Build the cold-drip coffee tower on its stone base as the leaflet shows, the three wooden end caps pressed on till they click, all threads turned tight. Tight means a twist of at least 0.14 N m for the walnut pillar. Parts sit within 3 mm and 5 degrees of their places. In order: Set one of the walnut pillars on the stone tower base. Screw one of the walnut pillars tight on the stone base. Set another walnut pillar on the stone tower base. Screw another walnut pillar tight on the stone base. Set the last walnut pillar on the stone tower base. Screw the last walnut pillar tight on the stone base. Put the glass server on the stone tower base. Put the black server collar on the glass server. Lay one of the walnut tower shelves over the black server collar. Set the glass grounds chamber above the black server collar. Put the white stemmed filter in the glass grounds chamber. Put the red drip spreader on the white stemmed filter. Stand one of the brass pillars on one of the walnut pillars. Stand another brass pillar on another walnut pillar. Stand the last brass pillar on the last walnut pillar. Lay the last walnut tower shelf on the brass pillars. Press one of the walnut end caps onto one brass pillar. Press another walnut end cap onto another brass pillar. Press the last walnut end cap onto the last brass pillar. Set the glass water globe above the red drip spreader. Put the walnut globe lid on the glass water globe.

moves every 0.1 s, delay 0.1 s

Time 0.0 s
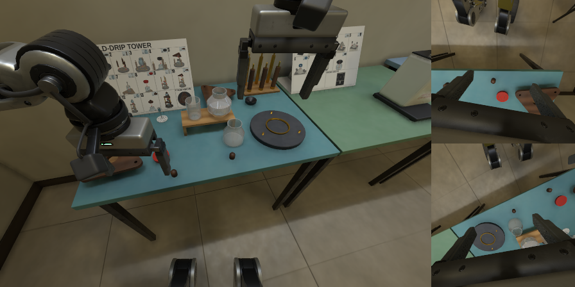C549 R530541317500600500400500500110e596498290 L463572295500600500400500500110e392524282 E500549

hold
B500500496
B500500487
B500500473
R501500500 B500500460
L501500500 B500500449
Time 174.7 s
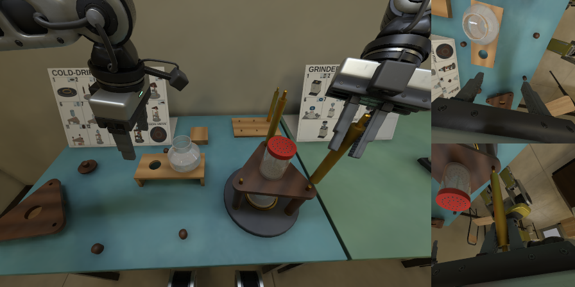C546 R553546290465575444585500447018e619502266 L462558309483598500500500400074e403507288 E500546

R500504499
R500508499
R500511500
R500514500e500501501
R500514500
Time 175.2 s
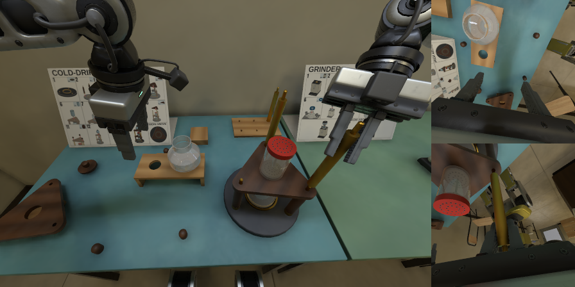C546 R553550290465575444585500447018e619503267 L462559309483598500500500400074e403507288 E500546

R500509500
hold
hold
R500499500501500499500
hold
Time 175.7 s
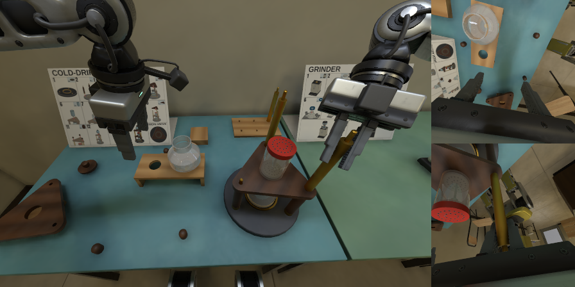C546 R553553290465575444585500447018e619503267 L462559309483598500500500400074e403507288 E500546

R500500501
R500500501500500500520
hold
hold
hold
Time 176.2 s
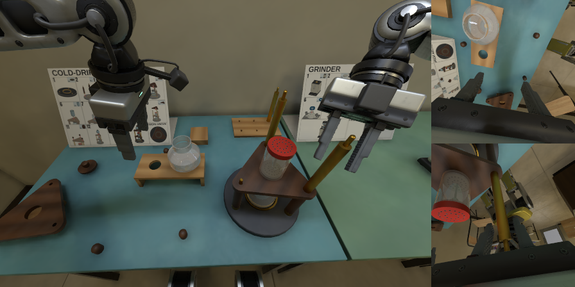C546 R553553290465575444585500447038e619503267 L462559309483598500500500400074e403507288 E500546

R500498500
R500485500
R500470500
R500462500
R501464502
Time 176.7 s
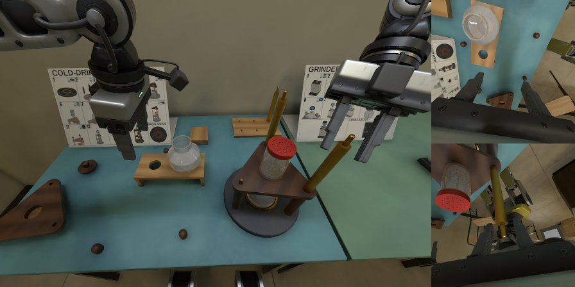C546 R553545290465575444585500447038e619501266 L462559309483598500500500400074e403507288 E500546

R501476511503498498500
R502490524507497496507e486485510
R503502542511495493500
R505508556514494492500
R505512563516494492500
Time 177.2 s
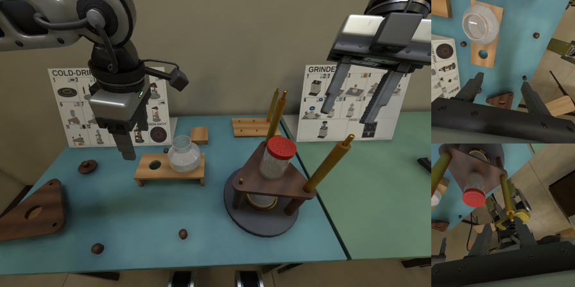C546 R554537304474584452588500452045e613494270 L462559309483598500500500400074e403507288 E500546

R505514565517494492500
R505514565517493492500e469497526
R505514566517493493500e468499525
R505515566518494493500
R506516566518494493500
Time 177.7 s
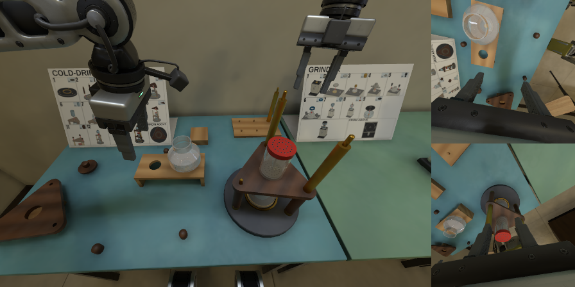C546 R557544339491597477593500463045e596493285 L462559309483598500500500400074e403507288 E500546

R506517566519493493500
R507517567520493494500
R508518567522492494500
R509519566524492494500
R511521565526491494500
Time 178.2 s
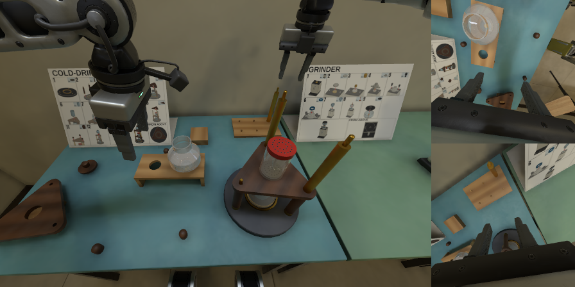C546 R561553374503599512597500475045e581500297 L462559309483598500500500400074e403507288 E500546

R513523565528490495500
R514526562530490496500
R514528556530490496500
R511527540524492498500
R506523523515494499500
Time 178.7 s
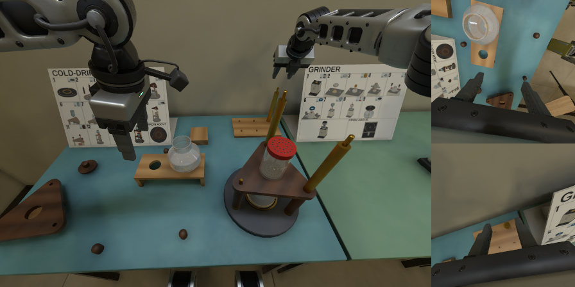C546 R567566405505581559600500493045e578514302 L462559309483598500500500400074e403507288 E500546

R503513511508497500500
R501505504
hold
hold
R499504498
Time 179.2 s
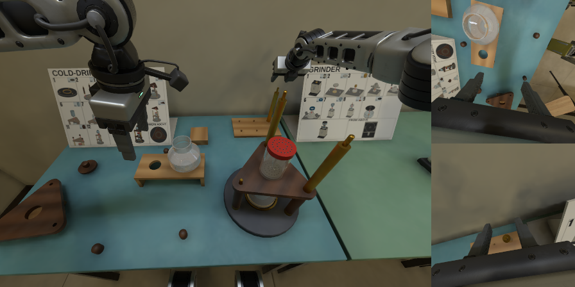C546 R568570409502574567600500496045e580519302 L462559309483598500500500400074e403507288 E500546

R497508497e500497500
R497512498
R499516500
R500525500
R500531500
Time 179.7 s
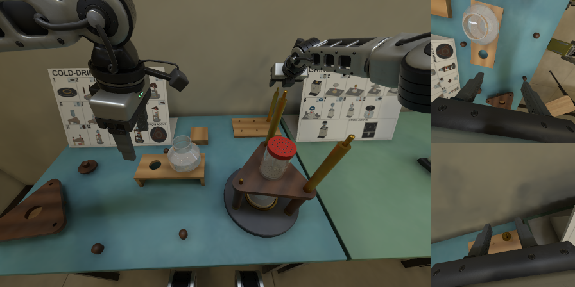C546 R568577409502574567600500496045e580520302 L462559309483598500500500400074e403507288 E500546

R500530500
R500525500
R500514500e499512500 Le500500500
Re501507500
hold
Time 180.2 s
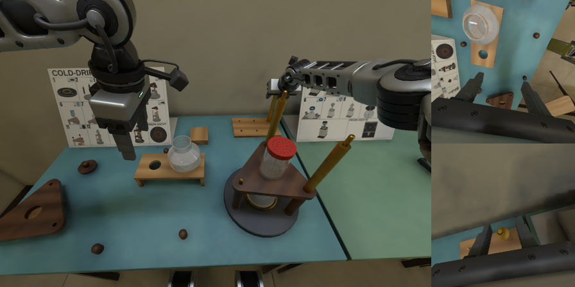C546 R567589408502574567600500496045e578528303 L462559309483598500500500400074e403507288 E500546

R501500500500500499460
R500500500500500500460
R500500500500500500466
hold
hold
hold
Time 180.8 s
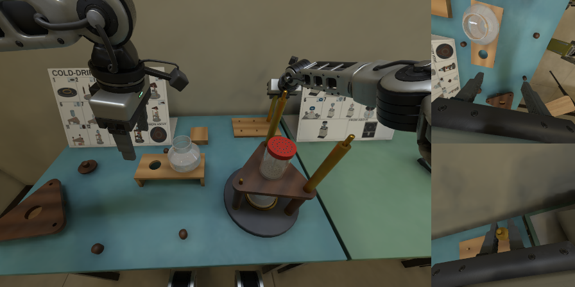C546 R568589408503574567600500496018e579529303 L462559309483598500500500400074e403507288 E500546

R500490500
R499479499500498500500
R494465492500489500500
R487456483500480500500
R481452472500481500500
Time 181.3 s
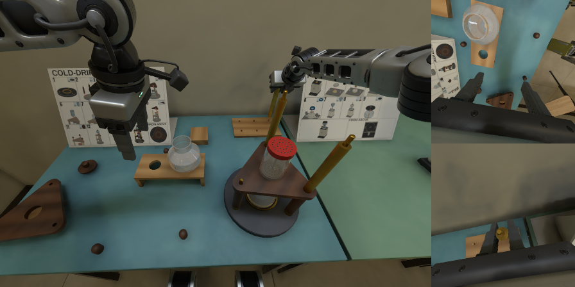C546 R566578406496574567600500507018e583523302 L462559309483598500500500400074e403507288 E500546

R477454463500487501500
R474458458500493501500
R474461455499498500500
R474464454499501500500e511463477
R474466453499502500500
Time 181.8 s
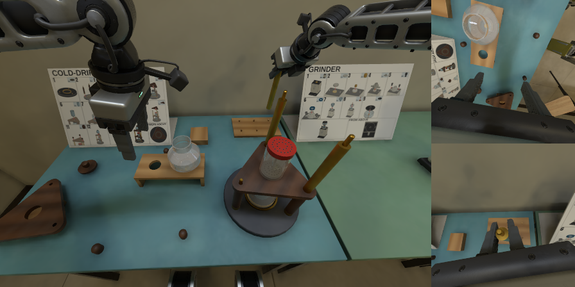C546 R553555385485574565597500523018e598505290 L462559309483598500500500400074e402507288 E500546

R473469451499500500500
R473471449500497500500
R472475447500492500500
R471479445499487500500e513487478
R471485442499480500500e516494478
